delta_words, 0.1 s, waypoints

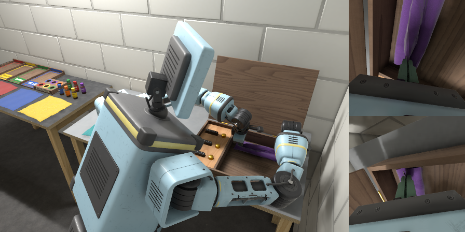R 493 838 892, 16 94 31, -44 35 -83, 2. L 312 844 982, 16 94 30, -43 34 -83, 2. Base. Camera 891, -2 56 83, 100 3 0

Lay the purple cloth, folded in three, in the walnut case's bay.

R right 14 down 10 away 24 tipaway 0 close 2 L right 12 down 6 away 24 tipaway 0 close 2 B500500500
